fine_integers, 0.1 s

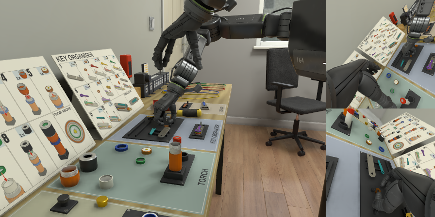R 544 -147 7, -1 0 -100, 90 44 0, 9, tips 14 24 90, 15 55 90, 5 37 62, -9 34 55, -18 33 50. L 541 93 242, 0 0 -100, -72 70 0, 81, tips 13 10 103, 18 -89 104, 3 -90 105, -11 -90 102, -24 -88 86. Base. Camera 661 693 307, -12 -95 -27, -99 13 -1
54359,-14651,674,-16602,-26600,33,857,1433,2446,8986,1466,5467,9044,531,3660,6167,-856,3410,5509,-1813,3262,4969,54079,9263,24213,12244,-28906,-31,8060,1262,1036,10329,1774,-8905,10425,336,-8955,10524,-1055,-9011,10210,-2367,-8788,8574,0,0,0

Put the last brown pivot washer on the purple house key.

54335,-14658,71,-16601,-26609,17,1162,1449,2226,9041,1468,5637,9196,568,3665,6240,-861,3429,5508,-1785,3262,4975,54076,9252,24227,12245,-28908,-35,8060,1262,1036,10329,1774,-8905,10425,336,-8955,10524,-1055,-9011,10210,-2367,-8788,8574,-2,0,4
